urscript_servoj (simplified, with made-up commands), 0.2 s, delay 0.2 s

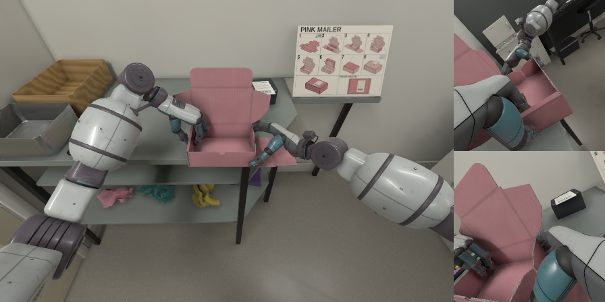R joints 68 52 -54 105 80 -21 49, 739 -77 31, -2 89 -45, 100 4 3, 119, tips 21 -21 146, 30 143 143, 6 138 151. L joints 71 24 -22 90 74 -96 -53, 756 120 40, 2 -7 -100, -3 100 -8, 4, tips 22 -44 152, 29 -68 153, 6 -70 152. Torso joints 395. Base. Head 0 46. Camera 229 0 527, 70 0 -72, 0 -100 0
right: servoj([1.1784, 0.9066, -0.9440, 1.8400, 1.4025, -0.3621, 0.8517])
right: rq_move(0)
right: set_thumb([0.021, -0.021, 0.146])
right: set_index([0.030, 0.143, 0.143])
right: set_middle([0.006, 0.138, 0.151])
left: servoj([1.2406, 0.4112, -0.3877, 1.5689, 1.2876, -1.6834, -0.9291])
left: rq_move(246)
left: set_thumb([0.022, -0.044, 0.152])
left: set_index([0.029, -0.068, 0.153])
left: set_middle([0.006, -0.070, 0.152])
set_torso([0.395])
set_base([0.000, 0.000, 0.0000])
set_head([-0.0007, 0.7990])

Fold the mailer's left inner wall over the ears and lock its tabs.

right: servoj([1.1813, 0.9021, -0.9470, 1.8366, 1.4082, -0.3709, 0.8533])
right: set_thumb([0.020, -0.010, 0.149])
right: set_index([0.031, 0.141, 0.144])
right: set_middle([0.005, 0.120, 0.154])
left: servoj([1.2210, 0.4077, -0.3533, 1.5583, 1.3279, -1.6640, -0.9532])
left: rq_move(255)
left: set_thumb([0.025, -0.069, 0.143])
left: set_index([0.029, -0.051, 0.147])
left: set_middle([0.007, -0.063, 0.150])
set_head([0.0010, 0.7970])
